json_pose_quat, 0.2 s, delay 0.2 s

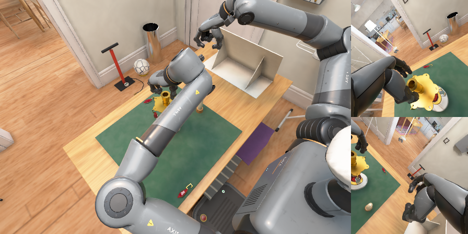R 571 -274 341, -11 -4 -99, 98 16 -11, 16, tips 17 23 107, 26 69 109, 6 44 74, -13 40 66. L 578 -23 271, 0 0 -100, -99 -17 0, 54, tips 17 -12 124, 27 -82 125, 6 -82 125, -13 -40 67. Camera 240 243 762, 39 -37 -84, -72 -70 -3
{"right": {"position": [0.571, -0.274, 0.341], "rotation": [0.027, -0.646, -0.761, 0.052], "gripper": 0.016, "thumb": [0.017, 0.023, 0.107], "index": [0.026, 0.069, 0.109], "middle": [0.006, 0.044, 0.074], "ring": [-0.013, 0.040, 0.066]}, "left": {"position": [0.578, -0.023, 0.271], "rotation": [0.000, 0.765, -0.644, 0.002], "gripper": 0.054, "thumb": [0.017, -0.012, 0.124], "index": [0.027, -0.082, 0.125], "middle": [0.006, -0.082, 0.125], "ring": [-0.013, -0.040, 0.067]}}

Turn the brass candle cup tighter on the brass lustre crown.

{"right": {"thumb": [0.017, 0.024, 0.107], "index": [0.026, 0.069, 0.108], "middle": [0.006, 0.044, 0.075], "ring": [-0.013, 0.041, 0.066]}, "left": {"position": [0.578, -0.022, 0.255], "index": [0.027, -0.083, 0.125]}}
